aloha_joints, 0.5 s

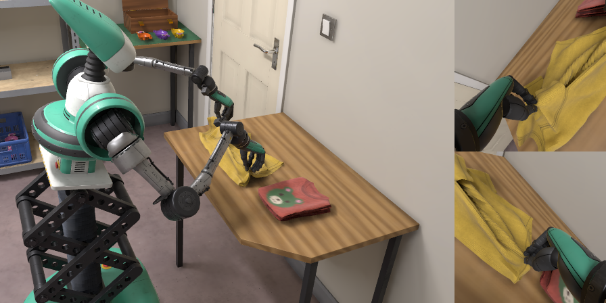R joints 43 32 -31 107 29 -81 25, 572 -148 824, 1 -1 -100, 98 21 1, 0, tips 13 38 125, 21 50 126, 3 50 126, -13 47 121, -28 49 109. L joints 92 50 -86 97 66 -56 32, 606 157 854, -3 0 -100, -93 35 3, 0, tips 16 -38 125, 22 -51 126, 8 -51 126, -13 -47 122, -28 -49 109. Torso joints 191. Base. Camera -210 -1483 1799, 39 76 -51, 90 -43 5
[1.597, 0.871, -1.506, 1.686, 1.151, -0.972, 0.557, 0.00, 0.016, -0.038, 0.125, 0.022, -0.051, 0.126, 0.008, -0.051, 0.126, -0.013, -0.047, 0.122, -0.028, -0.049, 0.109, 0.746, 0.554, -0.548, 1.868, 0.514, -1.417, 0.437, 0.00, 0.013, 0.038, 0.125, 0.021, 0.050, 0.126, 0.003, 0.050, 0.126, -0.013, 0.047, 0.121, -0.028, 0.049, 0.109, 0.191, 0.000, 0.000, 0.000]

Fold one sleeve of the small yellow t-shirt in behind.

[1.635, 0.958, -1.473, 1.862, 1.158, -1.093, 0.664, 0.00, 0.021, -0.084, 0.098, 0.018, -0.024, 0.112, 0.005, -0.039, 0.119, -0.013, -0.047, 0.122, -0.028, -0.050, 0.109, 0.700, 0.591, -0.517, 2.008, 0.498, -1.511, 0.526, 0.00, 0.022, 0.084, 0.098, 0.018, 0.023, 0.111, 0.005, 0.037, 0.118, -0.013, 0.047, 0.121, -0.028, 0.049, 0.109, 0.191, 0.000, 0.000, 0.000]
